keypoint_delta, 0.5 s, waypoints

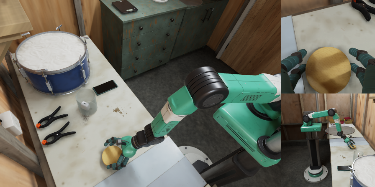R -46 807 250, -71 68 -17, -23 0 97, 89, tips 18 -53 146, 18 52 147, -18 56 146, -18 -57 146. Camera 842, 9 78 62, 99 -12 0

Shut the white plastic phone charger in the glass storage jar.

R495465505501500496499500504t500499500i500501499m500494501r500507500
